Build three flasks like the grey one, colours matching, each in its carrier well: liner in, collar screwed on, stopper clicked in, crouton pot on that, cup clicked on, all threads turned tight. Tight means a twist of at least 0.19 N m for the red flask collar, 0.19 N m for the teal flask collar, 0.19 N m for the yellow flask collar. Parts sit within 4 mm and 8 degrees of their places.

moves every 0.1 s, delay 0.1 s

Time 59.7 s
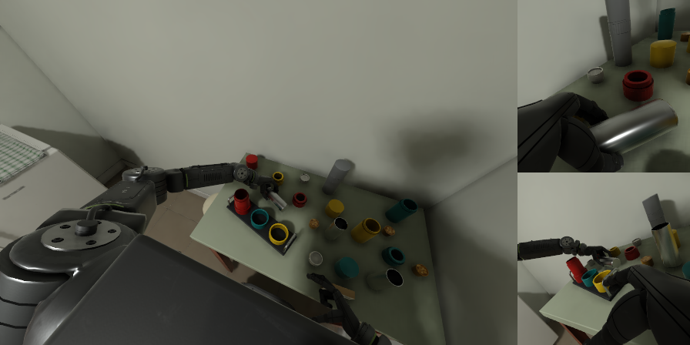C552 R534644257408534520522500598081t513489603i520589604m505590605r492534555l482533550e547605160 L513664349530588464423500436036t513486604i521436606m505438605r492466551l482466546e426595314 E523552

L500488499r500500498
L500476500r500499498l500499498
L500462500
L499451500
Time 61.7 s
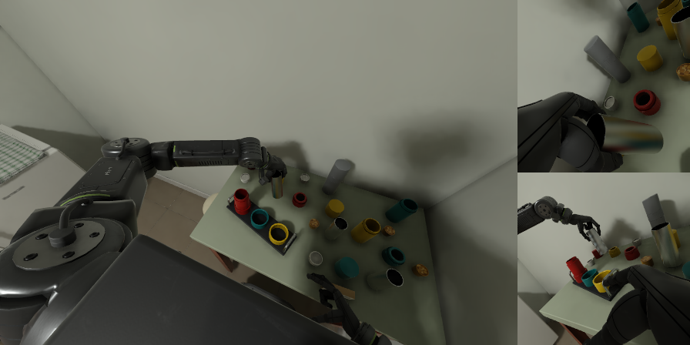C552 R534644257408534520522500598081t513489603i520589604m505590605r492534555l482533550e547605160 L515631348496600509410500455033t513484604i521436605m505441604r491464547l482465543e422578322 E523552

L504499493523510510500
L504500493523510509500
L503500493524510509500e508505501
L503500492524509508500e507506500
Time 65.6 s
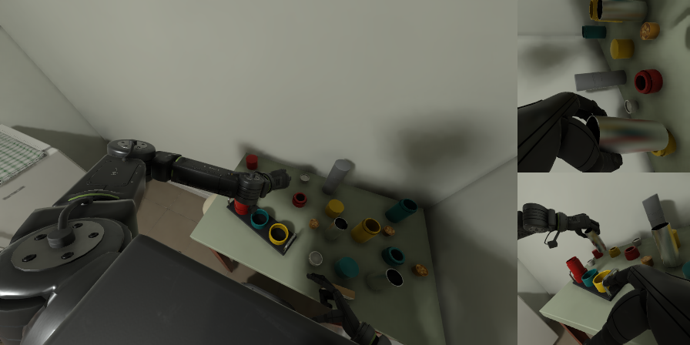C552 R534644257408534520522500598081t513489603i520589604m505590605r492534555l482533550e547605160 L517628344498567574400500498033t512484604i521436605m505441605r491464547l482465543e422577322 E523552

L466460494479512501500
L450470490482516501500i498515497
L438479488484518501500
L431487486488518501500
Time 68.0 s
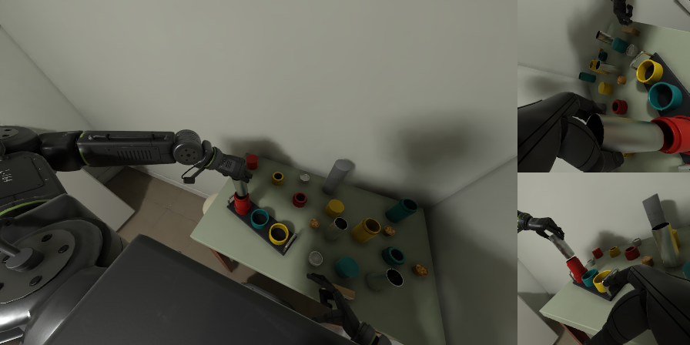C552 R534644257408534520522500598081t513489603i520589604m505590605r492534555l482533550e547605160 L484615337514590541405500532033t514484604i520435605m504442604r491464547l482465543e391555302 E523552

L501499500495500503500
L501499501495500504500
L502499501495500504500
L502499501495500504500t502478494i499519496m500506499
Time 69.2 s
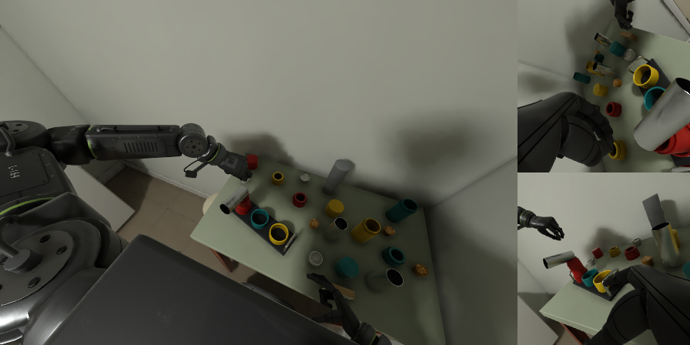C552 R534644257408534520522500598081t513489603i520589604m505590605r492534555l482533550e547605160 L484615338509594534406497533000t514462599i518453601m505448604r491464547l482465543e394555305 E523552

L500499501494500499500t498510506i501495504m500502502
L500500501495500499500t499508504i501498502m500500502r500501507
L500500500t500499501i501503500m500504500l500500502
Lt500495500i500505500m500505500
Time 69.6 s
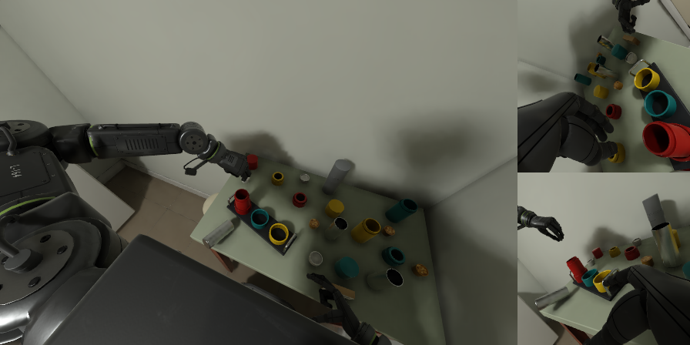C552 R534644257408534520522500598081t513489603i520589604m505590605r492534555l482533550e547605160 L484615338510595529406500533009t513471604i520448605m505451605r492466555l482468549e394555305 E523552

Li500504500m500504500
Lt500496500i500504500m500504500
Lt500496500i500505500m500503500
Li500505500
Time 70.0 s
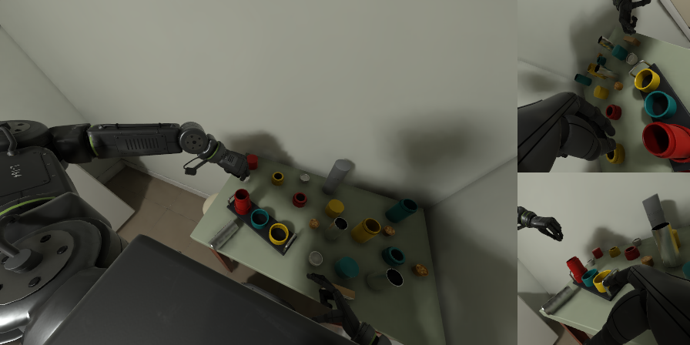C552 R534644257408534520522500598081t513489603i520589604m505590605r492534555l482533550e547605160 L484616338510595528406500533000t513466604i520453605m505456605r491466555l482467550e394555305 E523552

Lt500498499i500503499
Lt501488496i499505498m499507497r500500498l500499499
Lt501486494i498505497m499508496l501500498
Lt500495499i499501500m500503499r500500497l501500498
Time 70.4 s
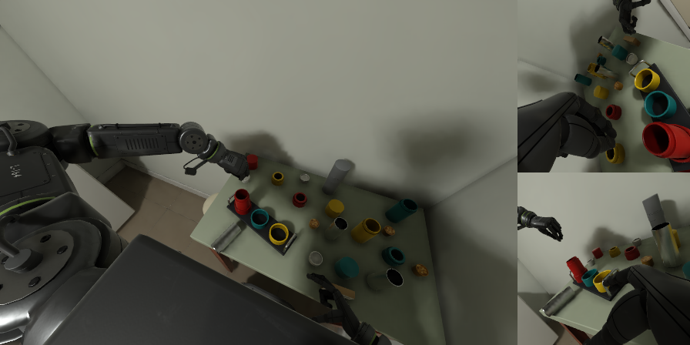C552 R534644257408534520522500598081t513489603i520589604m505590605r492534555l482533550e547605160 L484616338510595528406500533000t513463604i520457605m505458605r491466555l482467549e394555305 E523552

Ll501500498
Lt500497499r500500498l500500498
Lr500500498
Li500502499m500502499r500499499l500499499
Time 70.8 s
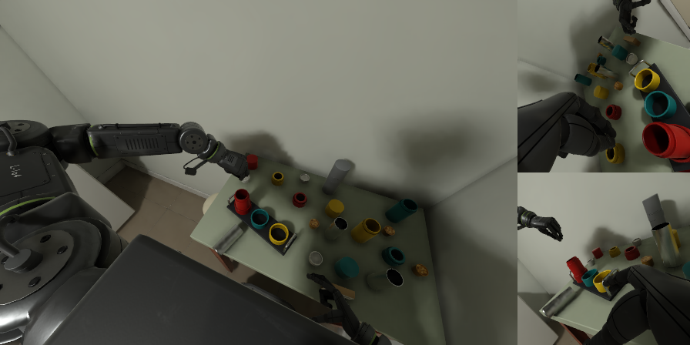C552 R534644257408534520522500598081t513489603i520589604m505590605r492534555l482533550e547605160 L484616338510595528406500533000t513463605i520456606m505458605r492466552l482467547e394555305 E523552

hold
Lt500495499i500502499
hold
hold
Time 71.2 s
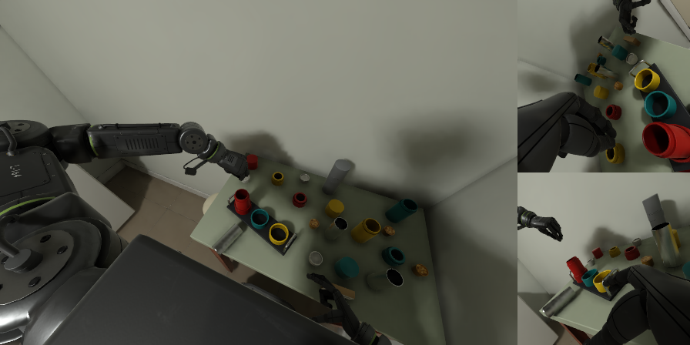C552 R534644257408534520522500598081t513489603i520589604m505590605r492534555l482533550e547605160 L484616338510595528406500533000t513464604i520456605m506458605r492465551l482466546e394555305 E523552

Lt500497498m499501499
Ll500500501
Lt500497498r500500501
Lt500496499m500502499
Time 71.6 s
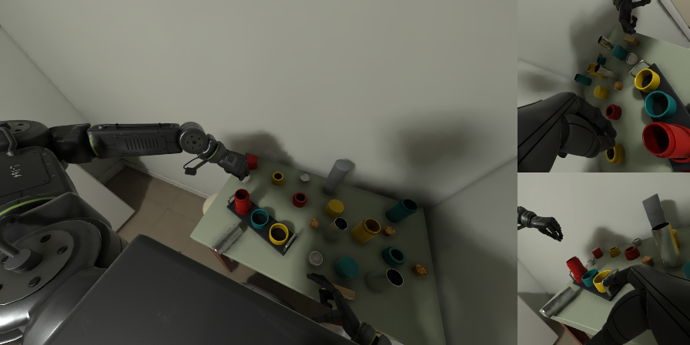C552 R534644257408534520522500598081t513489603i520589604m505590605r492534555l482533550e547605160 L484616338510595528406500533000t513463604i520456605m505458605r492465551l482466546e394555305 E523552

Lt500495499m500503499r500500499
Lr500500499l500500499
hold
hold
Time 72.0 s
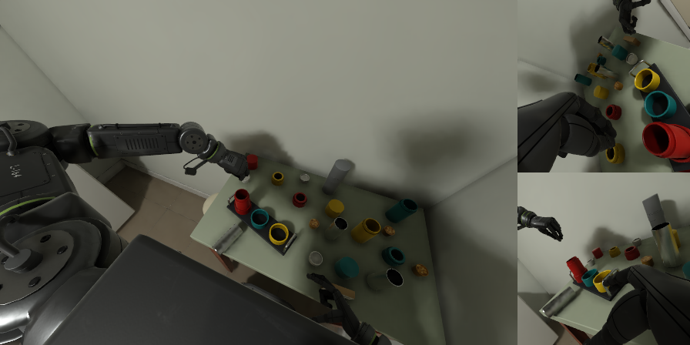C552 R534644257408534520522500598081t513489603i520589604m505590605r492534555l482533550e547605160 L484616338510595528406500533000t513463604i520456605m505458605r492465551l482466546e394555305 E523552

hold
hold
L499506492497502501500m500502499
L496515485493505503500t500504500i500495501m501495500r500500501l501500501
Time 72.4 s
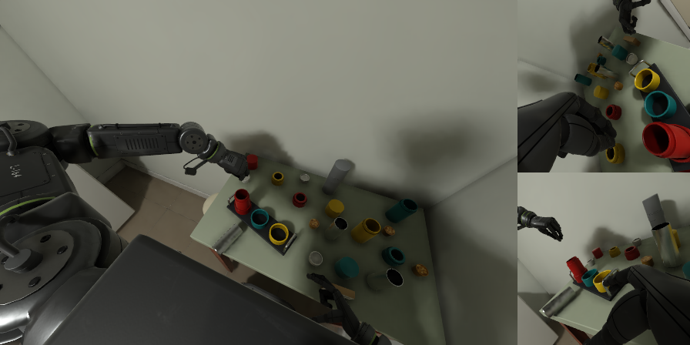C552 R534644257408534520522500598081t513489603i520589604m505590605r492534555l482533550e547605160 L484616338510595528406500533000t513463604i520456605m505458605r492465551l482466546e394555305 E523552

L493527474488509505500t499520502i502482502m501481502r500500502l500500501
L490536466484512507500t499532501i502473501m500472501r500500503l500500501
L488542459481514509500t500529499i500475499m500472499r500500502l500500501
L488544456480515510500t500518498i498484498r500500502l500500501
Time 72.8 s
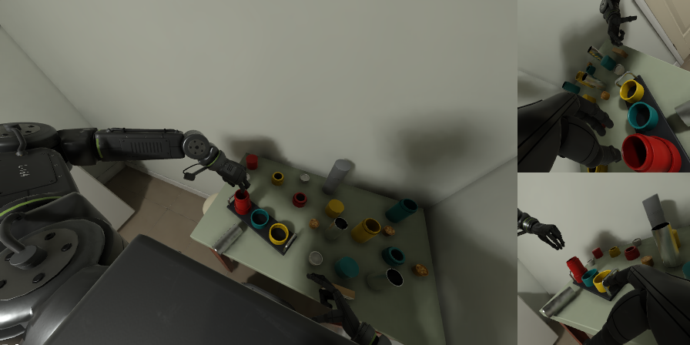C552 R534644257408534520522500598081t513489603i520589604m505590605r492534555l482533550e547605160 L482624331507599516409500541036t512485606i522435607m505437607r492466553l482466547e395556306 E523552

L488546455480516511500l500500501
L488546455481516512500l500500501
L488547455481516513500r500501501l500500501e523518519
L489546457483515513500
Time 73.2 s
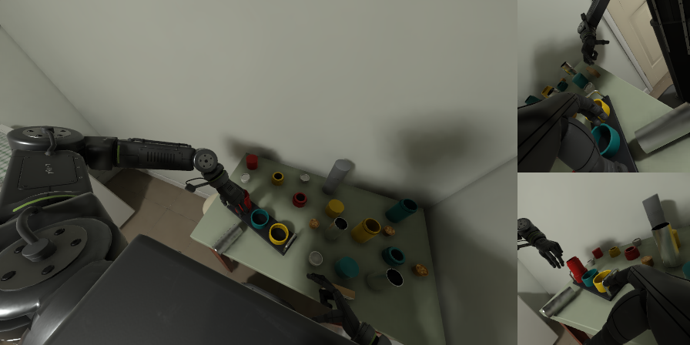C552 R534644257408534520522500598081t513489603i520589604m505590605r492534555l482533550e547605160 L477638317496600495417500556060t512497604i520425605m505424605r492466555l482466548e399561310 E523552

L491542465486512511500l501501502
L494537475491509508500
L496525486l500501501
L498514492498502502500
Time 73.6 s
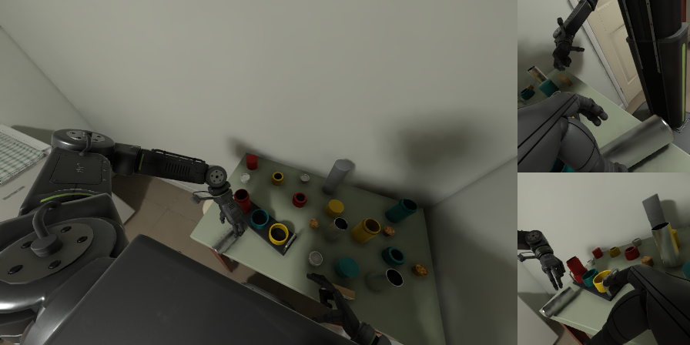C552 R534644257408534520522500598081t513489603i520589604m505590605r492534555l482533550e547605160 L474651306484597482425500566060t512497604i520424605m505424605r492466556l482467550e406567315 E523552

hold
hold
hold
hold
L500507499
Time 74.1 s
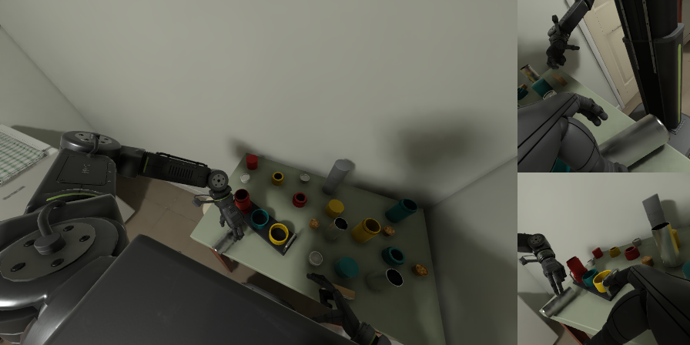C552 R534644257408534520522500598081t513489603i520589604m505590605r492534555l482533550e547605160 L474653305483597481425500566060t512497604i520424605m506424605r492467556l482467550e408569316 E523552

L500514498
L499521497
L498524495t500496500i500504500m500503500l501500500
L496524495t500494500i500506500m500505500
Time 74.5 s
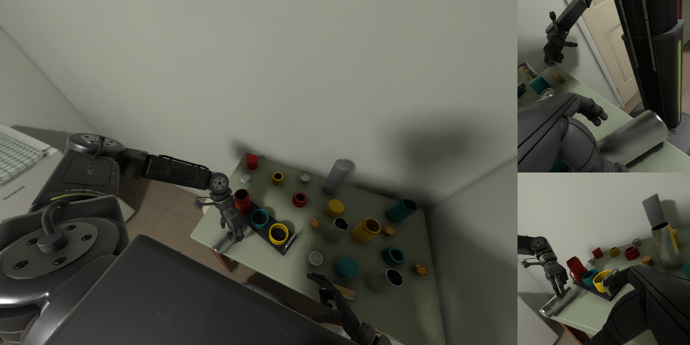C552 R534644257408534520522500598081t513489603i520589604m505590605r492534555l482533550e547605160 L474656305483597481425500566060t512497604i520424605m505424605r492467556l482467550e409571316 E523552

L496522494t500494500i500506500m500505500
L497516496t500494500i500506500m500505500
Lt500495500i500505500m500505500
Lt500495500i500505500m500505500
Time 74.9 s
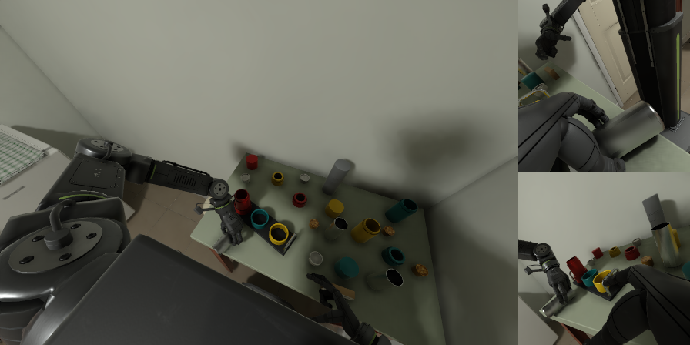C552 R534644257408534520522500598081t513489603i520589604m505590605r492534555l482533550e547605160 L473663303483597480425500566048t512491604i520431605m505430605r492467555l482467550e410574316 E523552

Lt500501500i500505500m500505500
Li500505500m500505500
Li500499500m500505500
Li500499500m500505500
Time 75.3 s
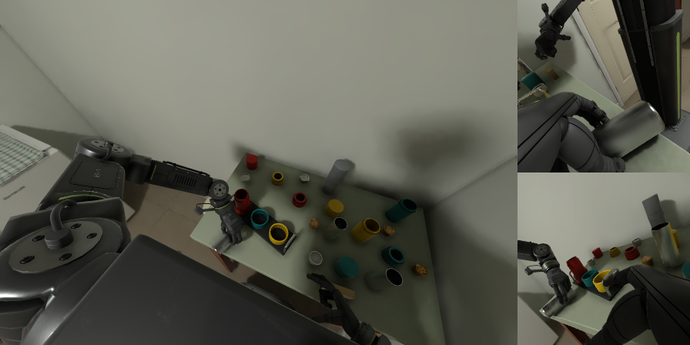C552 R534644257408534520522500598081t513489603i520589604m505590605r492534555l482533550e547605160 L473664303483597481425500566042t512491604i520437605m505436605r492467553l482467550e410574316 E523552

Lt501489499i500505499m500504499r500500501l500500499
Lt502477496i499512498m499509497r500499499l500500498
Lt502469492i499515497m499514495r500500498
Lr500500498l501500498
Lt502469492i498515497m500514496r500500498l501499498
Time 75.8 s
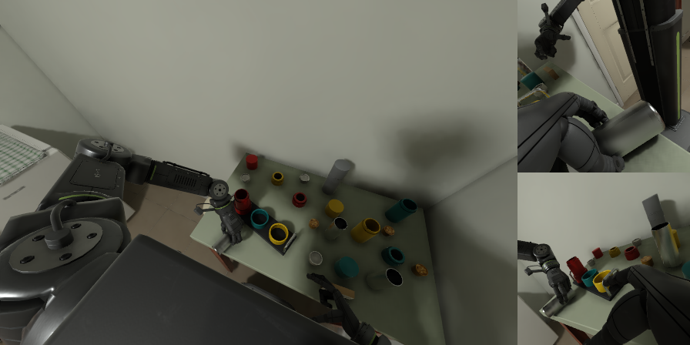C552 R534644257408534521522500598081t513489603i520589604m505590605r492534555l482533550e547605160 L473664303483597481425500566038t513488604i520438605m505438605r492466552l482467549e410574316 E523552

Lr500500498
Lr500500498l500500498
L499500499
L499489499r500499498l500500498e497492501
L499477499e493486500
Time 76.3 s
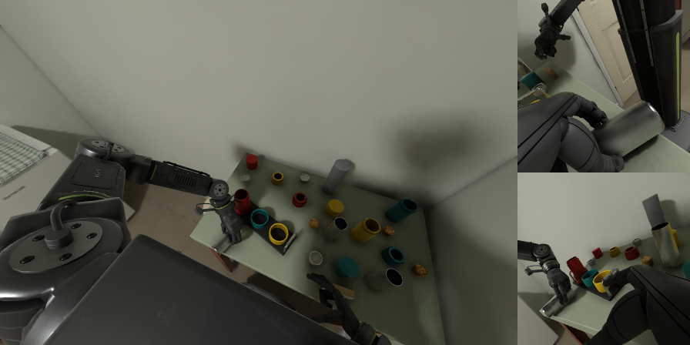C552 R534644257408534520522500598081t513489603i520589604m505590605r492534555l482533550e547605160 L473664303483597481425500566037t512488604i519438605m505439605r492466549l482467546e410574316 E523552

L500461500t502472493i499514497m499513496l500499498e487478498
L500450499t502478496i499511498m500510497r499499499
L501442499t502476495
L503441500501499499500t502473494i499513497m500512496l500499499
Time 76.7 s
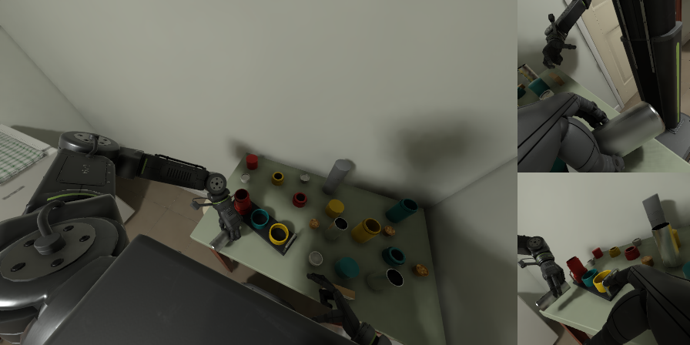C552 R534644257408534520522500598081t513489603i520589604m505590605r492534555l482533550e547605160 L472653303483597481425500566038t512488604i520438605m505438605r492464547l482466544e407569315 E523552

L506446502504498496500t503470492i499515496m499513495
L511456505508496493500t503469491m499514495
L516470509512494490500
L521483511516492488500
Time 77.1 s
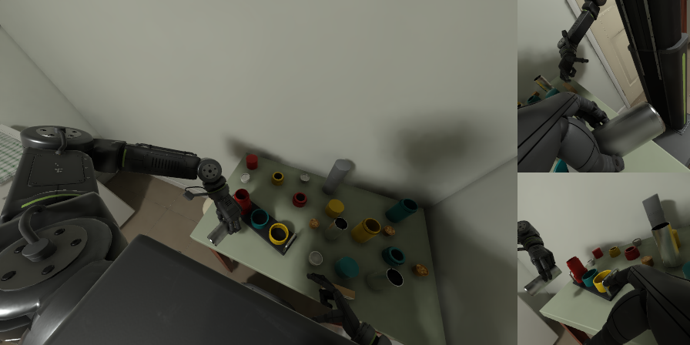C552 R534644257408534520522500598081t513489603i520589604m505590605r492534555l482533550e547605160 L475637304488598486423500564037t512488604i520438605m505439605r491464547l482465543e401562312 E523552

L524492513518490486500
L526497514520490485500
L526499514521490485500
L526500514522490486500
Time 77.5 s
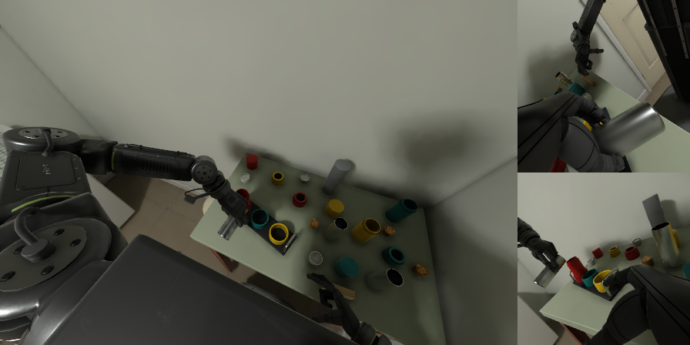C552 R534644257408534520522500598081t513489603i520589604m505590605r492534555l482533550e547605160 L482634309502600504417499556037t512488604i520438605m505438605r491464547l482465543e398561309 E523552

L527500514522490486500
L527500514522490487500
L528500513523490487500
L528500513523490488500
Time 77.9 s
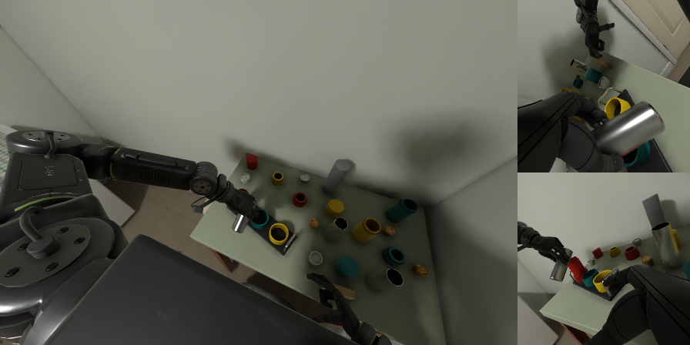C552 R534644257408534520522500598081t513489603i520589604m505590605r492534555l482533550e547605160 L490635315513595527412499547037t512488604i520438605m505438605r491464547l482465543e398562309 E523552

L529500513524490488500
L529500513524490489500
L529500514524490489500
L529501514525489490500
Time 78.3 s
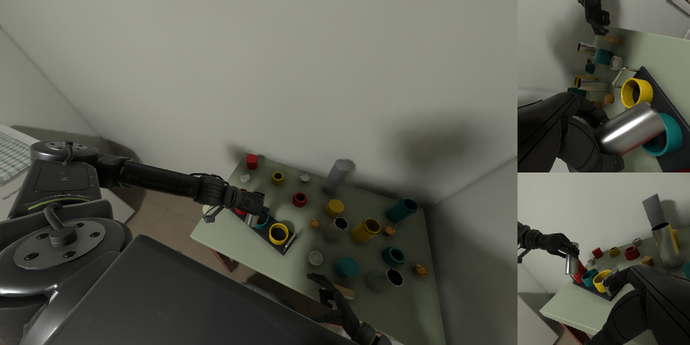C552 R534644257408534520522500598081t513489603i520589604m505590605r492534555l482533550e547605160 L499635320519584550407499538037t512488604i520438605m505438605r491464547l482465543e400569309 E523552

L529501514525489490500e519541498
L529501514526489491500
L529501515526489492500
L529501515526489493500
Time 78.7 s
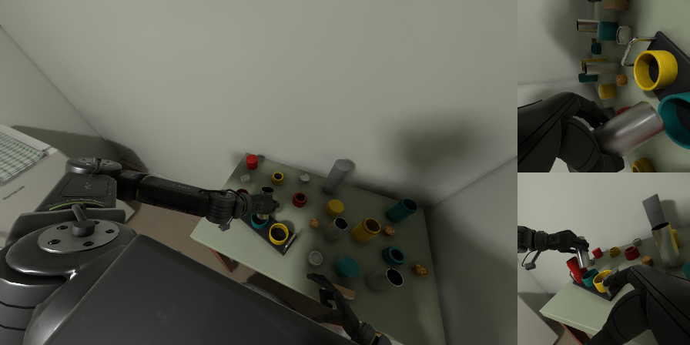C552 R534644257408534520522500598081t513489603i520589604m505590605r492534555l482533550e547605160 L506635324520569569404499529037t513488604i520438605m505438605r491464547l482465543e405581309 E523552

L529502515526489494500
L529503514526489495500
L527507513524490496500
L524512512522491497500
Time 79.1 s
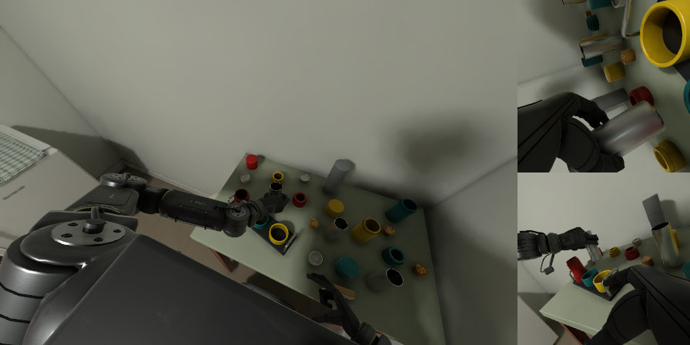C552 R534644257408534520522500598081t513489603i520589604m505590605r492534555l482533550e547605160 L516635331515544589401500517037t513488604i520438605m505438605r491464547l482465543e414594307 E523552

L519524509517493498500
L513535505512495498500e524526488
L507539502
L503537500
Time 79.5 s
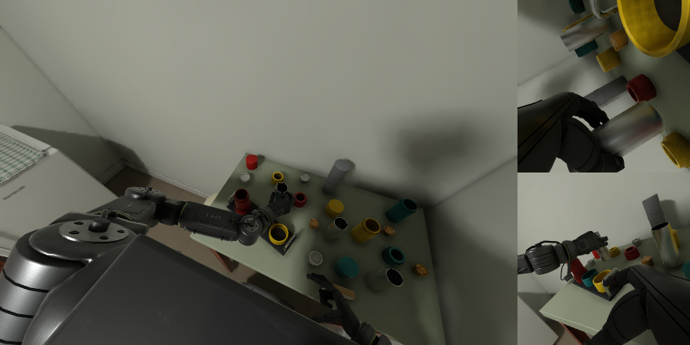C552 R534644257408534520522500598081t513489603i520589604m505590605r492534555l482533550e547605160 L521641334509528596400500509037t513488604i520438605m505438605r491464547l482465543e423604304 E523552

L501526499
L500515499
hold
Lt501477495i498512497m500510497
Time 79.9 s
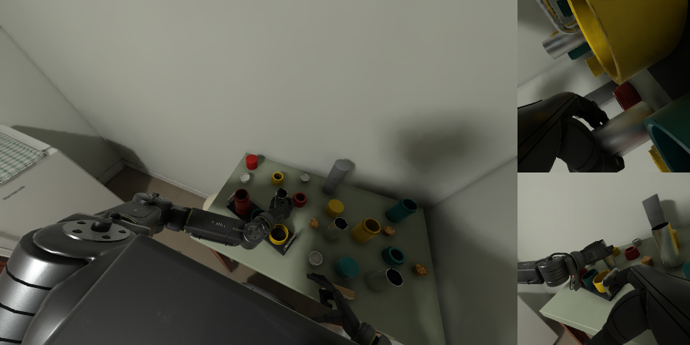C552 R534644257408534520522500598081t513489603i520589604m505590605r492534555l482533550e547605160 L522649334508526596400500509037t513488604i520438605m505438605r491464547l482465543e426608301 E523552

Lt501478495m500509497
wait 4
L499499500
hold
hold
hold
L500504499500500501500
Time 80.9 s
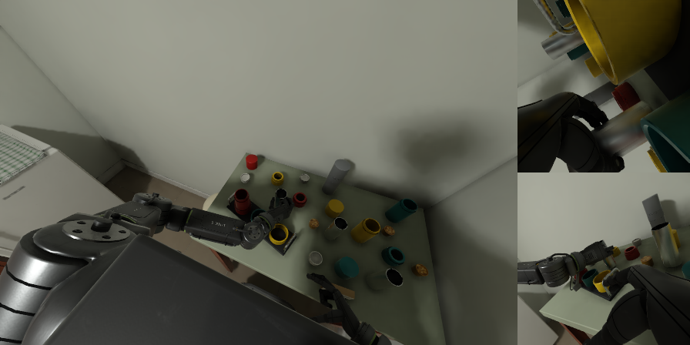C552 R534644257408534520522500598081t513489603i520589604m505590605r492534555l482533550e547605160 L521650334508526596400500509037t513488604i519438605m505438605r491464547l482465543e426608301 E523552

L500509499499500501500
L500512499
L500511499t500483497i500509498m500507498
L499508500t500494500i500503500m500502500
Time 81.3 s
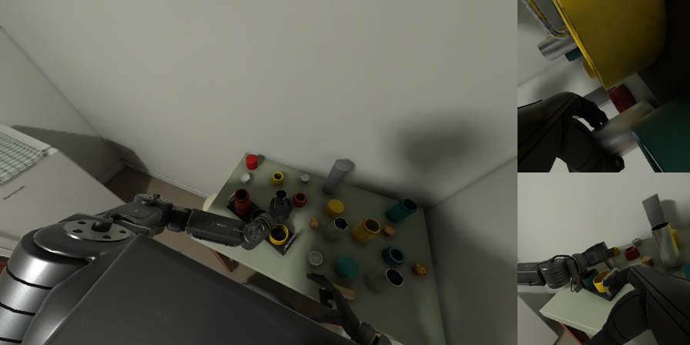C552 R534644257408534520522500598081t513489603i520589604m505590605r492534555l482533550e547605160 L521652334508527596400500509037t513488604i519438605m505438605r491464547l482465543e427608301 E523552

L499504499500501500500t500501500i500499500m500499500
Lm500499500
Lt501501500i500498500m500498500
L500501500t501502500i500498500m500498500
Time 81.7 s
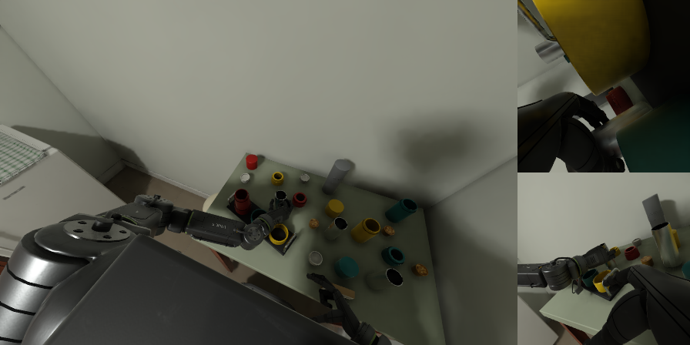C552 R534644257408534520522500598081t513489603i520589604m505590605r492534555l482533550e547605160 L521653334509527596400499509041t512490604i519436605m505436606r491464547l482465543e427609301 E523552

L500500500t501505500i500494500m500494500r500501501l500500501
Lt500507500i500490500m500490500r500500503l501502502
Lt500505500r500501505l501502504
Lt500502500r500501503l500501503
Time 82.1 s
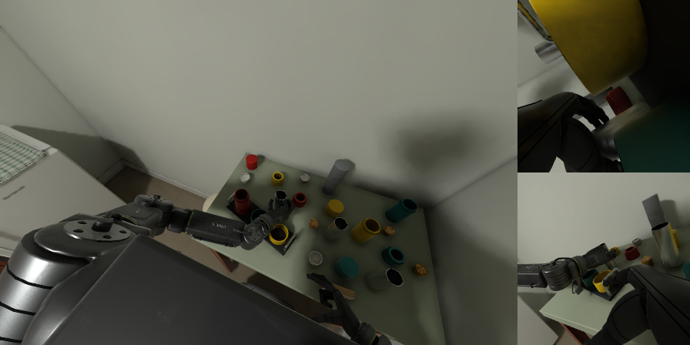C552 R534644257408534520522500598081t513489603i520589604m505590605r492534555l482533550e547605160 L521654334509527596400499510051t513494604i520430605m505431606r491465548l482466544e427609300 E523552

Lr501502504l500500502
L500499498l500500501
L499498493r500501503l501500501
L499496486l501500503
L498494479l500500502
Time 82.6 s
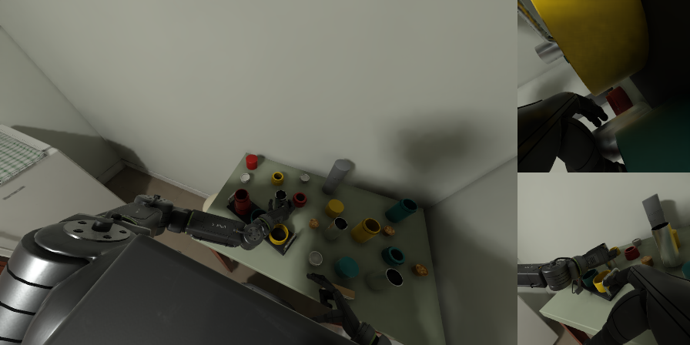C552 R534644257408534520522500598081t513489603i520589604m505590605r492534555l482533550e547605160 L521654334509527596400499510058t513497604i520426605m505426606r492466554l482467547e427609300 E523552

L498492475500499500500r500500501
L498493475l500500501
L498493477499499500500
L499492484496500500500e498499500
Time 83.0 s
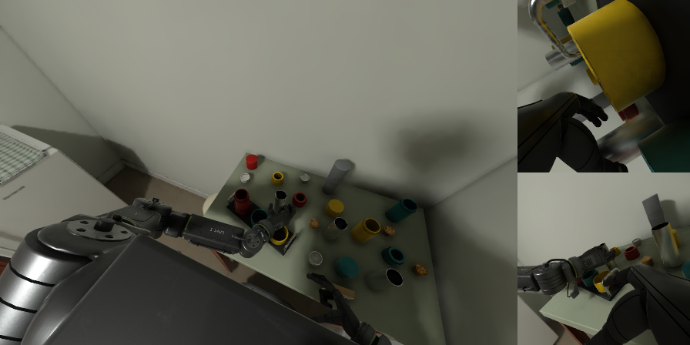C552 R534644257408534520522500598081t513489603i520589604m505590605r492534555l482533550e547605160 L521652328509527596400499509058t513497604i520426605m505426606r492467555l482467549e426610298 E523552

L499490491492500500500
L500487497486500501500
L499483501481500502500
L500480502477500502500
